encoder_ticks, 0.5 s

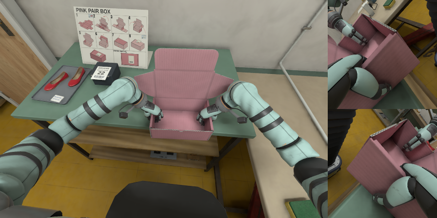R joints 36 35 -30 96 103 -102 -21, 436 -139 869, 1 -10 -99, -6 99 -10, 5, tips 13 30 104, 17 48 105, 4 49 104. L joints 39 35 -37 101 97 -90 -11, 426 90 877, 0 6 -100, -5 100 6, 4, tips 13 -32 103, 17 -48 103, 4 -48 101. Torso joints 290. Base. Head 6 50. Camera 107 8 1409, 58 6 -81, 10 -100 -1
2455,2447,1709,3139,3220,888,1814,5,13,30,104,17,48,105,4,49,104,2486,2451,1622,3194,3147,1019,1918,4,13,-32,103,17,-48,103,4,-48,101,290,0,0,2048,2112,2613

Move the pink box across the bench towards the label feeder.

2458,2443,1710,3131,3222,889,1809,0,15,43,99,17,43,103,4,48,104,2481,2429,1608,3151,3123,1030,1891,0,15,-45,99,17,-45,102,4,-49,104,289,0,0,2048,2112,2613
